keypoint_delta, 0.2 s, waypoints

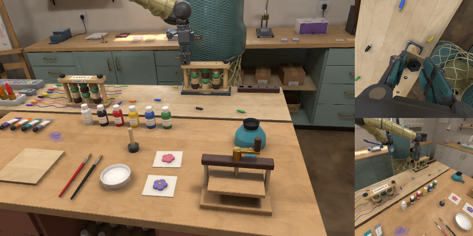R 7 439 1324, 0 100 0, 3 0 100, 38. Base. Camera 1467, -4 51 86, 100 7 0

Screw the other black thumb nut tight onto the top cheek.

R500501501525499504474499494 B500500500
